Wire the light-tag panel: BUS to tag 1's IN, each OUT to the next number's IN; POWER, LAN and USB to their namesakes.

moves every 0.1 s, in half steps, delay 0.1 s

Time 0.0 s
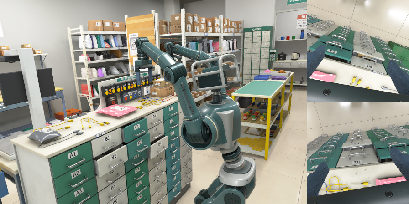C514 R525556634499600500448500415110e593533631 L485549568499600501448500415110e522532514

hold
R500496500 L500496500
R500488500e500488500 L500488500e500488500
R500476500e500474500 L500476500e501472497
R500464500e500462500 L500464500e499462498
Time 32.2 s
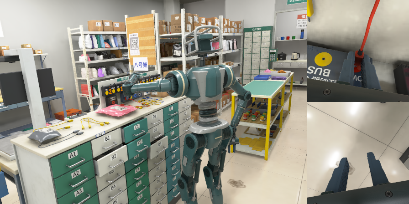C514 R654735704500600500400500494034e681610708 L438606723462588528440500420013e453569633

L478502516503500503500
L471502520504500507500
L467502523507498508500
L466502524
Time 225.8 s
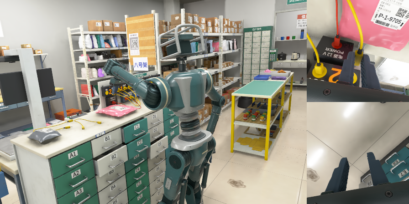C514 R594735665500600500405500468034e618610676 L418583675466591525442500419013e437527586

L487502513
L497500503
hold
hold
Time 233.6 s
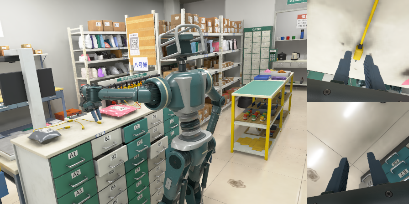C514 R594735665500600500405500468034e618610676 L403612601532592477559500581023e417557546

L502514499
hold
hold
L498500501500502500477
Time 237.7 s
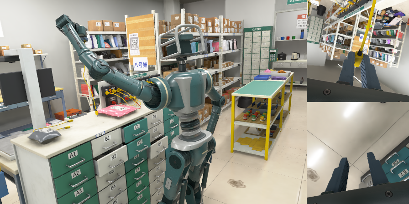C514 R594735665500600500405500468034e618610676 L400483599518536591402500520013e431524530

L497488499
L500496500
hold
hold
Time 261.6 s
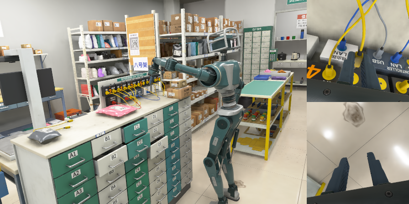C514 R690735813500600500409500459034e714610826 L487582767469592523441500420013e530537683

L485504511
L494502502
hold
hold
L492500501
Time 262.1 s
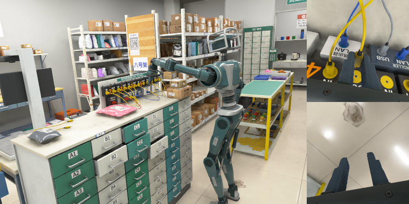C514 R690735813500600500409500459034e714610826 L484583769469592523440500420013e530538687

L482498504
L479498507
L479500507
L481500506
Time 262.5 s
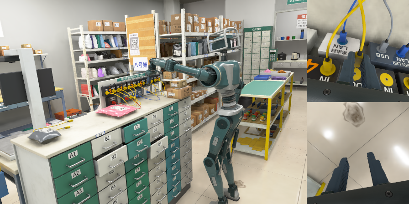C514 R690735813500600500409500459034e714610826 L481583770469592523440500420013e529539689

L484498509
L487498511
L487500511
L485500511
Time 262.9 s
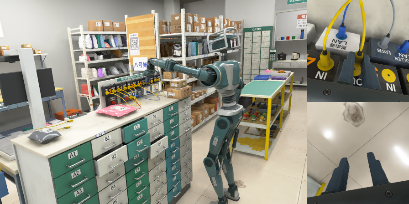C514 R690735813500600500409500459034e714610826 L477582772469592523440500420013e529539692

L483500512e502498520
L476502516503500503500e502498520
L473502519506500506500
L469502522
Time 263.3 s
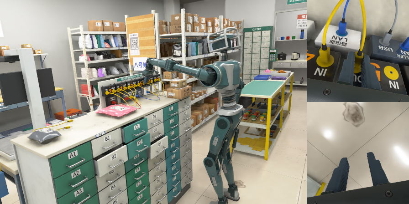C514 R691735813500600500409500459034e714610826 L475582773470592523440500420013e530539697

L469502522507500508500
hold
L473502519
L484502509504500505500
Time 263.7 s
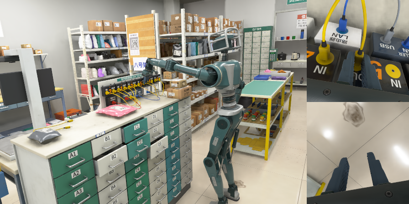C514 R691735813500600501409500459034e714610826 L474582774469592524440500420013e530540699

L494502502501500502500
L497502503
hold
hold
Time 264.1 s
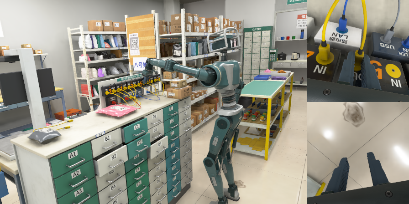C514 R690735813500600500409500459034e714610826 L474582774469592524440500420013e529540697

L499500503
L502500499
L499500503
L495500504500500500513
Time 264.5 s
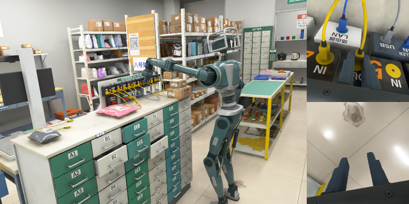C514 R690735813500600500409500459034e714610826 L474582774468592524440500420013e529540697

L497500503
hold
L502500499
hold
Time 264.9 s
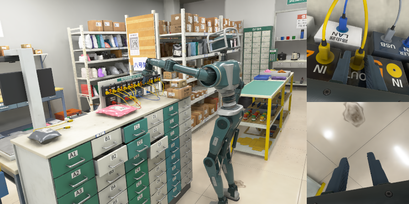C514 R690735813500600500409500459034e714610826 L474583775468592524440500420026e529540697

hold
hold
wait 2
L506488494
L513474487
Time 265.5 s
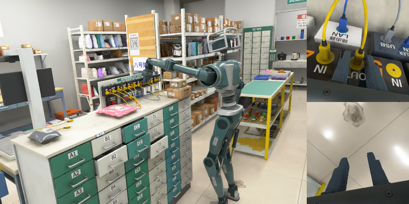C514 R690735813500600500409500459034e714610826 L474582774468592524440500420026e529540697

L521462474
L528458457500498500503
L535470432503496501500e507482416
L538486410503494501500e510492394
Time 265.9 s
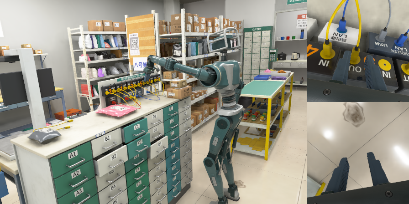C514 R690735813500600500409500459034e714610826 L478575769468592524440500420026e530536690

L539498399503490503500e515508388
L538504397503490503500e519522389
L540506395503490503500e525530393
L538506395501490504503
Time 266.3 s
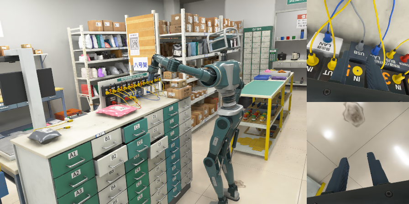C514 R690735813500600500409500459034e714610826 L487573748464590524446501416029e533538665

L533508405501492504500
L527506422501494502500
L520504443500496500500
L514502464
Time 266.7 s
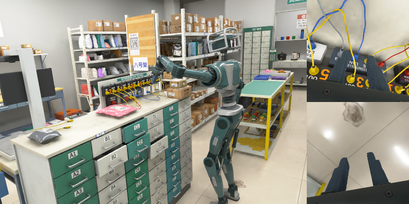C514 R690735813500600500409500459034e714610826 L494574727459588523451500413032e540547646

L507502481500498500500
hold
hold
hold
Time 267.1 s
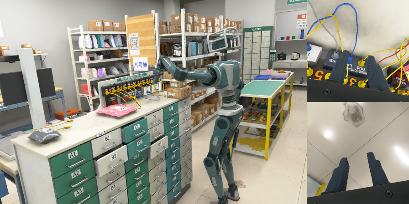C514 R690735813500600500409500459034e714610826 L496575722459588523452501412032e542550642

hold
B500502500
B499504499
B499505499
B499507499
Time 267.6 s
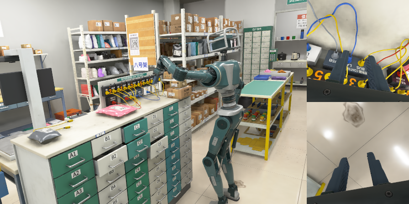C514 R690735812500600500409500459034e713610825 L496575722459588523452501412032e542550641

B498509498
B497510498
B497512498
B498514497
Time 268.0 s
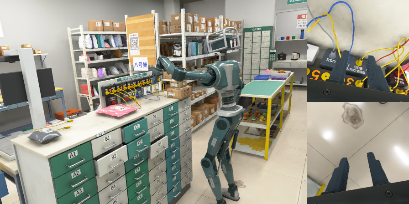C514 R689735809500600500409500460034e712610822 L494575719459588523452501412032e540550639

B497516496
B497517496
B496519497
B496520496
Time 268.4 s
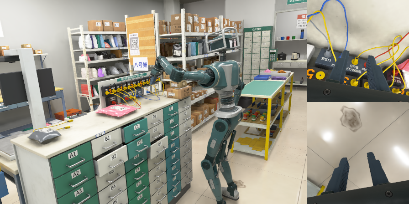C514 R686735802500600500408500460034e710610815 L491575715459588524451501413032e535550634

B495522496
B495523495
B495524495
B495526495
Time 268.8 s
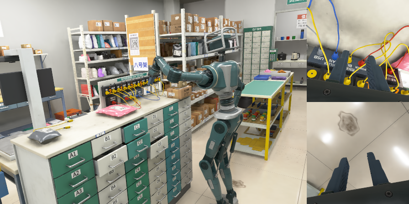C514 R683735793500600500408500462034e706610805 L486575708460588524450501414032e530550626

B495528495
B495529494
B494529494
B493531494
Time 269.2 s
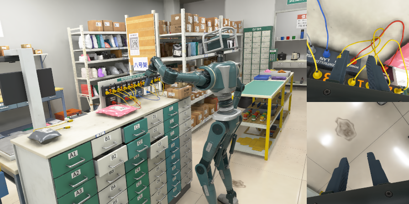C514 R678735782500600500407500463034e702610794 L479575700460588525448501414032e522550618

B493532493
B494533493
B494534493
B493535493
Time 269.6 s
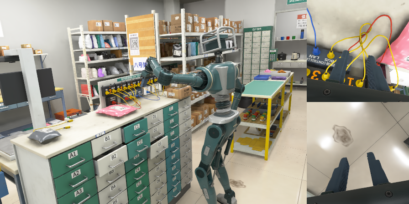C514 R672735768500600500406500465034e696610780 L472575690461588526446501416032e513550608

B492536493
B492537493
B493537493
B493538492
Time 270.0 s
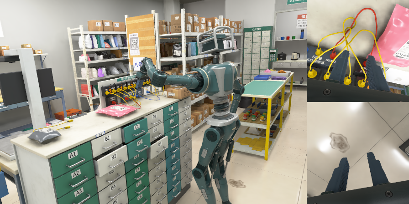C514 R665735753500600500406500467034e690610764 L464575680461588527445501417032e503550596

B493539492
B492539492
B492539492
B492539492
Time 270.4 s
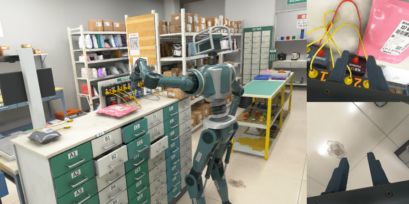C514 R658735738500600500405500469034e682610748 L454575669462588527443501418032e491550584

B492540492
B492540492
B492540492
B492540492
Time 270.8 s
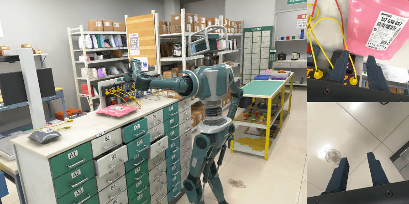C514 R649735722500600500404500472034e674610731 L444575658463588528441501420032e479550573

B492540492
B492540492
B492540492
B492540492
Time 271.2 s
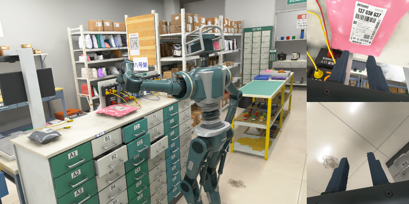C514 R641735706500600500403500474034e666610715 L434575647463588529439501421032e467550561

B493539493
B493538493
B492537492
B492537492
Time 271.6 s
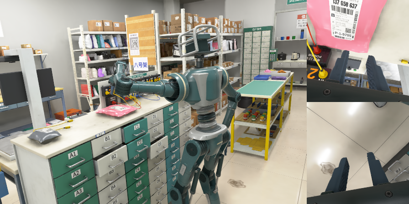C514 R631735690500600500403500477034e656610699 L423575637464588530437501423032e454550550

B493537493
B493536493
B493535493
B493534493
